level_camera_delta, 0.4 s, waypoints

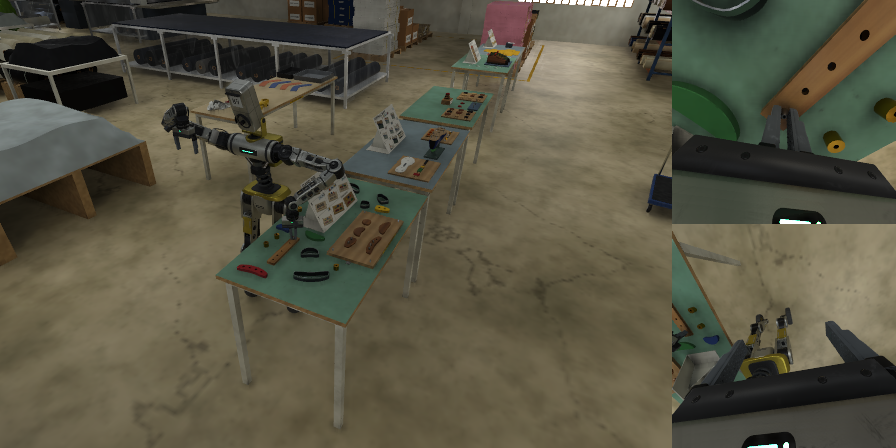R -766 862 2032, 0 100 0, -90 0 44, 110. L -214 1282 1844, 0 100 0, -100 0 -6, 10. Base. Camera 1313, 1 54 84, 100 -1 0

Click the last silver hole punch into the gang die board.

R500500500 L503472500500499500490 B499500500
